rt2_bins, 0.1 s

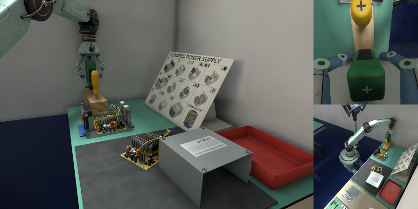R 351 473 158, -5 -12 -99, -87 49 -2, 68, tips 0 -43 147, 36 21 147, -36 21 146. Base. Camera 247 -522 330, 39 87 -31, 91 -41 1

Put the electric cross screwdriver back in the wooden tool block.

0 128 128 146 128 128 128 19 128 118 128 136 133 128 119 134 128 128 128 128
